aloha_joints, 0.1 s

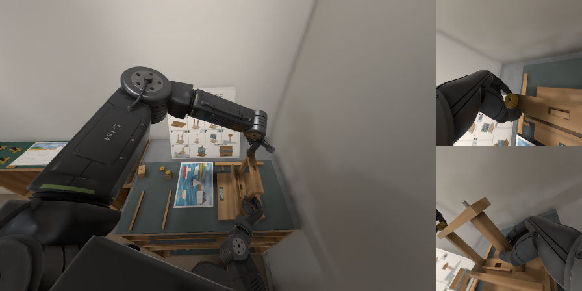R joints -17 2 -44 108 102 62 -13, 407 -26 153, 90 36 -23, 32 -93 -20, 15, tips 13 23 104, 17 50 105, 3 51 105, -10 50 103, -23 46 92. L joints 103 14 -118 90 73 -55 56, 558 3 262, -8 22 -97, -89 42 17, 20, tips 13 -17 104, 13 -62 106, 6 -37 60, -8 -33 53, -18 -33 47. Torso joints 851. Base. Head 17 46. Camera 130 23 722, 66 20 -72, 29 -96 0
[1.792, 0.243, -2.054, 1.566, 1.274, -0.962, 0.985, 0.24, 0.013, -0.017, 0.104, 0.013, -0.062, 0.106, 0.006, -0.037, 0.060, -0.008, -0.033, 0.053, -0.018, -0.033, 0.047, -0.301, 0.030, -0.768, 1.880, 1.777, 1.075, -0.229, 0.18, 0.013, 0.023, 0.104, 0.017, 0.050, 0.105, 0.003, 0.051, 0.105, -0.010, 0.050, 0.103, -0.023, 0.046, 0.092, 0.851, 0.000, 0.000, 0.000, 0.290, 0.807]

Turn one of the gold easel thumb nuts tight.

[1.802, 0.172, -2.072, 1.566, 1.183, -1.123, 1.345, 0.15, 0.013, -0.022, 0.104, 0.012, -0.056, 0.106, 0.006, -0.036, 0.062, -0.008, -0.033, 0.055, -0.017, -0.032, 0.050, -0.302, 0.030, -0.768, 1.880, 1.778, 1.075, -0.230, 0.01, 0.015, 0.046, 0.097, 0.017, 0.037, 0.101, 0.003, 0.045, 0.103, -0.010, 0.045, 0.101, -0.023, 0.047, 0.092, 0.851, 0.000, 0.000, 0.000, 0.290, 0.807]
